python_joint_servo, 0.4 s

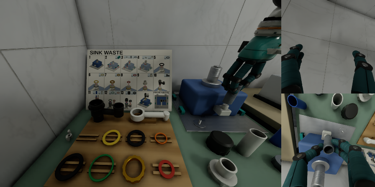R joints 64 123 -74 133 91 -53 -45, 294 -452 150, 8 -4 -100, 24 97 -2, 17, tips 0 -18 145, 12 16 147, -12 16 146. L joints 164 -17 43 59 98 103 -166, 357 34 901, 91 40 -10, 0 -22 -97, 126, tips 0 75 145, 12 -74 147, -12 -74 147. Torso joints 447. Base. Head -27 29. Camera 186 -42 282, 78 -40 -48, -46 -89 0
right.servo_j([1.118, 2.145, -1.294, 2.321, 1.595, -0.923, -0.794])
right.gripper.move(0.017)
right.move_thumb(0.000, -0.018, 0.145)
right.move_index(0.012, 0.016, 0.147)
right.move_middle(-0.012, 0.016, 0.146)
left.servo_j([2.868, -0.300, 0.752, 1.022, 1.712, 1.806, -2.899])
left.gripper.move(0.126)
left.move_thumb(0.000, 0.075, 0.145)
left.move_index(0.012, -0.074, 0.147)
left.move_middle(-0.012, -0.074, 0.147)
torso.move(0.447)
base.move(0.000, 0.000, 0.000)
head.move(-0.474, 0.498)

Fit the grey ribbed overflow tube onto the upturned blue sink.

right.servo_j([1.115, 2.153, -1.297, 2.314, 1.599, -0.924, -0.806])
right.gripper.move(0.003)
right.move_thumb(0.000, -0.005, 0.140)
right.move_index(0.012, 0.004, 0.143)
right.move_middle(-0.012, 0.008, 0.143)
